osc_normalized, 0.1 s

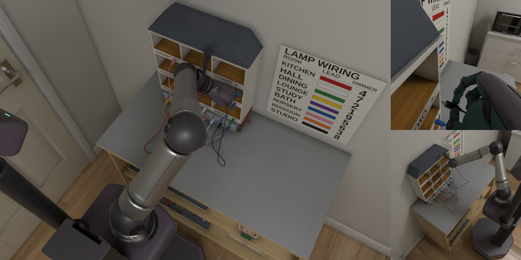R 624 -40 304, 50 0 -87, 0 -100 0, 1, tips 19 35 106, 22 56 109, 7 46 62, -10 44 55, -22 42 50. Base. Camera -88 -370 1327, 43 30 -85, 51 -86 -5

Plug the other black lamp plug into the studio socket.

[0.001, 0.003, -0.002, 0.000, 0.000, 0.000, 1.00, 0.000, 0.000, 0.000, 0.000, 0.000, 0.000, 0.000, 0.000, 0.000, 0.000, 0.000, 0.000, 0.000, 0.000, 0.000, 0.000, 0.000, 0.000]
